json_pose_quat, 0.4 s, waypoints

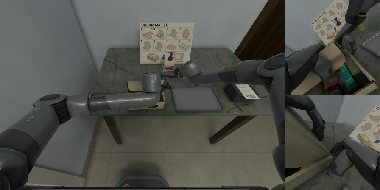R 662 -117 792, -17 31 -94, 79 61 6, 55, tips 17 11 123, 27 82 125, 6 82 125, -16 83 121. L 589 -50 848, 17 0 -99, -99 0 -17, 70, tips 17 -5 123, 28 -92 124, 6 -92 125, -16 -89 121. Base. Head 0 50. Camera 126 1 1331, 64 0 -76, 0 -100 0
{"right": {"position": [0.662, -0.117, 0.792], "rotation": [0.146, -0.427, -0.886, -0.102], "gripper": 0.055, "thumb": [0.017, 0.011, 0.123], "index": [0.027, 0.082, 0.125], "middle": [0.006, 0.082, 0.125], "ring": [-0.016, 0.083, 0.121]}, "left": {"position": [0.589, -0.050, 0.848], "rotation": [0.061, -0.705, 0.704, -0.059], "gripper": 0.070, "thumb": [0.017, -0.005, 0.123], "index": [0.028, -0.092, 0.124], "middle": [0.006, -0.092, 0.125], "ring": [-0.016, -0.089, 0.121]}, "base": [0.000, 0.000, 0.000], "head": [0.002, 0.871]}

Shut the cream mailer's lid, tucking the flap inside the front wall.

{"right": {"position": [0.662, -0.123, 0.799], "rotation": [0.150, -0.413, -0.892, -0.106], "gripper": 0.054, "thumb": [0.017, 0.010, 0.123]}, "left": {"position": [0.586, -0.051, 0.841], "rotation": [0.053, -0.705, 0.706, -0.050], "gripper": 0.057, "thumb": [0.018, -0.006, 0.124], "index": [0.027, -0.087, 0.124], "middle": [0.006, -0.089, 0.125], "ring": [-0.016, -0.088, 0.121]}, "head": [0.002, 0.869]}
